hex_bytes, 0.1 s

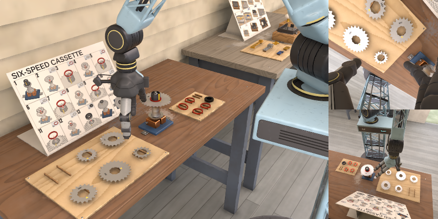R -111 563 917, 1 100 0, 6 0 100, 107, tips 0 -67 176, 30 125 157, 0 63 178, -30 125 157. Camera 693, 0 50 87, 100 0 0

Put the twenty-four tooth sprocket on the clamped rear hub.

8587378B87FB80571A6FE80089A80A8007C582F8007377F38007C582F
